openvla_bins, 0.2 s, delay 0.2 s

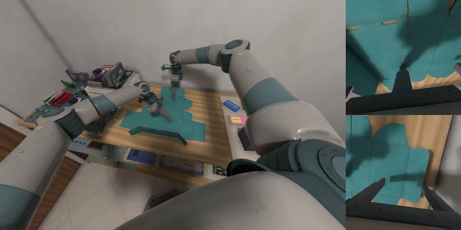R 22 -168 880, -1 67 75, 20 -73 65, 128. L -23 23 745, 54 62 57, 20 -75 63, 0. Base. Head -24 50. Camera 608, 0 -64 -77

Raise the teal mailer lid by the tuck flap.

127 127 120 128 128 128 255 128 128 128 128 128 128 0 128 128 128 128 128
